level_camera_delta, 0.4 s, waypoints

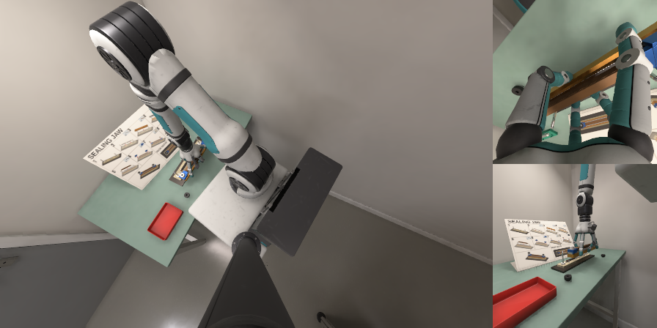R -279 843 355, 0 100 0, -91 0 42, 38, tips 0 -20 146, 91 -30 145, 17 26 145, -17 26 145, -89 -29 145. Base. Camera 927, 0 93 36, 100 0 0

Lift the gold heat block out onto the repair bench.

R530546485500500500485t500530478i500500500m493474487r507473487l499500500 B500500500
